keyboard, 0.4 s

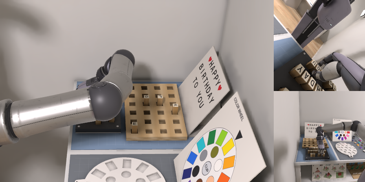R -121 890 1097, -8 100 0, -100 -8 -6, 4, tips 13 28 105, 13 52 106, 5 37 56, -8 34 50. Base. Camera 927, 2 60 80, 100 -4 0

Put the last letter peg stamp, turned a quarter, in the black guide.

> r1 z3 thumb -1 -10 2 index -1 10 3
